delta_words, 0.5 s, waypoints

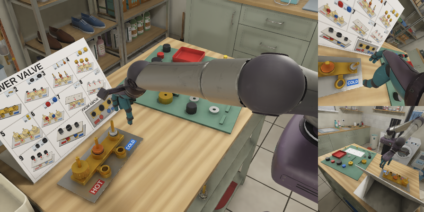R -116 604 683, 0 100 -1, -52 1 86, 67, tips 15 6 124, 24 88 126, 6 88 126, -10 41 66, -22 39 59. Base. Camera 1577, 0 64 77, 100 0 0

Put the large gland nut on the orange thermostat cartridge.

R right 114 down 37 away 162 ccw 10 close 1t500500500i500500500m501500500l500500499 B500500500
